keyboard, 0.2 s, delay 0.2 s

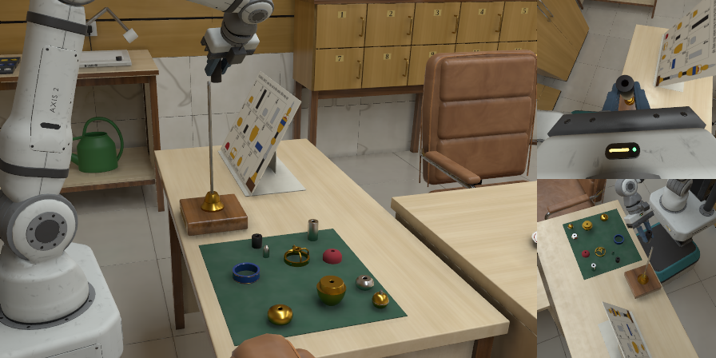R -116 256 1298, -39 71 58, 83 0 56, 24. Camera 651, 0 37 93, 100 -1 0

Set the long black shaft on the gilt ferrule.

> a2 f2 w3 x9
